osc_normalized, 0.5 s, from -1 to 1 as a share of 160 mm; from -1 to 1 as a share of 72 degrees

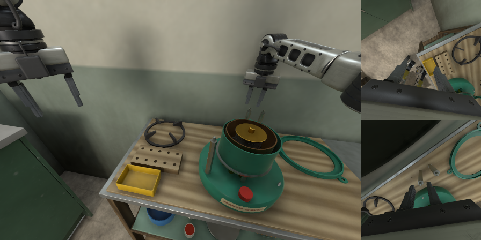R 572 -393 191, 0 0 -100, -66 -75 0, 30. L 456 223 294, 0 0 -100, 49 -87 0, 68. Base. Camera 127 -15 453, 81 -14 -58, -17 -99 0

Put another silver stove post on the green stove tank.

[-0.002, 0.018, -0.338, 0.007, -0.002, 0.001, 0.45, 0.000, 0.000, 0.000, 0.000, 0.000, 0.000, -0.23, 0.000, 0.000, 0.000]
